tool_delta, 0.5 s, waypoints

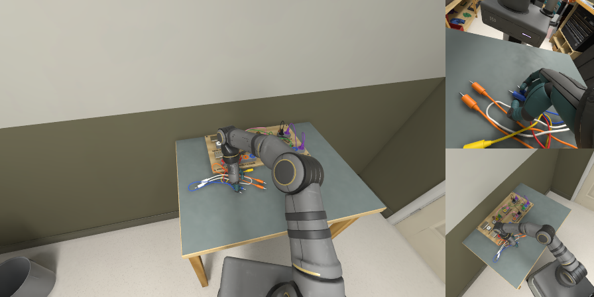R 78 630 419, 41 90 11, -28 24 -93, 16, tips 14 19 90, 14 60 91, 5 37 62. Base. Camera 654, 0 71 70, 100 0 0

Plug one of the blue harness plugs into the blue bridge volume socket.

R509489526509505498501t500500500i500500500m500500500 B500500500
